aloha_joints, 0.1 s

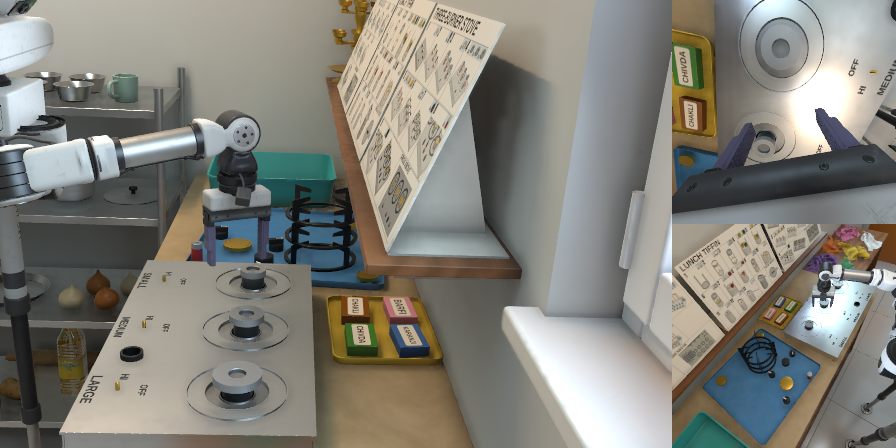R joints 81 104 -79 104 -75 97 -90, 664 -221 167, 1 -2 -100, -91 -42 0, 84. Torso joints 580. Base. Camera 767 -1458 667, 5 94 -33, 100 -4 5
[1.419, 1.817, -1.371, 1.819, -1.305, 1.701, -1.569, 0.77, 0.580, 0.000, 0.000, 0.000]

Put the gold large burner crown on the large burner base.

[1.367, 1.833, -1.356, 1.913, -1.268, 1.682, -1.419, 0.77, 0.580, 0.000, 0.000, 0.000]
